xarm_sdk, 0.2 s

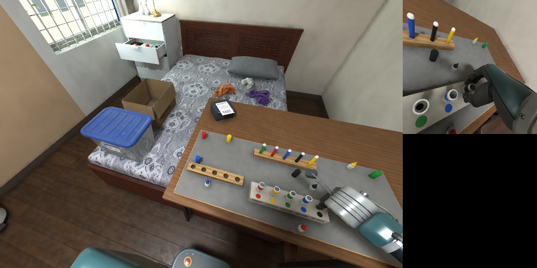R 425 -345 862, 0 0 -100, 72 -70 0, 20, tips 15 30 124, 24 64 126, 6 66 125, -10 42 56, -22 41 51. Base. Camera 126 19 1446, 63 20 -75, 31 -95 0
arm.set_servo_cartesian([424.5, -345.4, 861.8, -179.9, 0.2, 46.0])
arm.set_gripper_position(177)
arm.move_thumb(15.0, 29.8, 124.4)
arm.move_index(24.4, 64.0, 125.9)
arm.move_middle(6.1, 65.8, 125.4)
arm.move_ring(-9.9, 42.2, 56.1)
arm.move_little(-21.7, 41.4, 50.7)
base.move(0.0, 0.0, 0.0)

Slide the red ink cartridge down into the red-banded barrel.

arm.set_servo_cartesian([428.9, -343.0, 898.4, -180.0, 0.2, 46.0])
arm.set_gripper_position(265)
arm.move_thumb(15.1, 24.0, 124.4)
arm.move_index(24.4, 69.7, 125.9)
arm.move_middle(6.1, 69.7, 125.3)
arm.move_ring(-9.9, 40.2, 60.8)
arm.move_little(-21.3, 39.9, 55.4)
